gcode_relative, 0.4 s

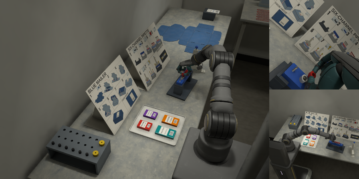R 315 -490 129, 6 3 -100, 99 -11 5, 4, tips 15 27 90, 15 49 91, 6 37 53. Base. Camera 104 736 991, 30 -72 -63, -92 -40 2

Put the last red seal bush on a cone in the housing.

G91 G1 X0.3 Y1.7 Z-0.4 A0.0 B0.0 C0.0 S0.0
